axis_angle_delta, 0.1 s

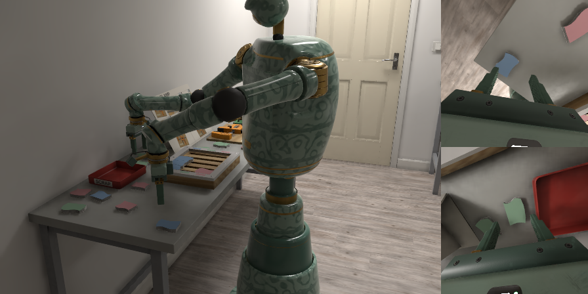R 495 -412 82, -1 -2 -100, 69 72 -2, 65. L 504 137 106, 0 0 -100, -17 -99 0, 65. Base. Camera 702 1379 708, -29 -90 -33, -95 31 -1

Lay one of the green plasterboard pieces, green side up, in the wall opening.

right position: 0.3 -0.4 -1.5; rotation: -0.62 -0.78 0.07 0.6
left position: 0.0 0.0 0.0
base: 0.0 0.0 0.0
